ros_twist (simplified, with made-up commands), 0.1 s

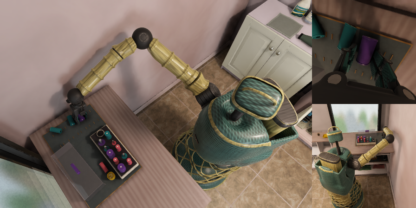R 871 -320 36, 17 8 -98, -87 -45 -19, 50. Base. Camera 571 294 1212, -14 -45 -88, -97 25 3

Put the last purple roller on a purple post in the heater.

twist: {linear: {x: 0.000, y: -0.004, z: -0.003}, angular: {x: 0.00, y: 0.00, z: 0.00}}
gripper: {position: 0.030}
cmd_vel: {linear: {x: 0.000, y: 0.000}, angular: {z: 0.00}}
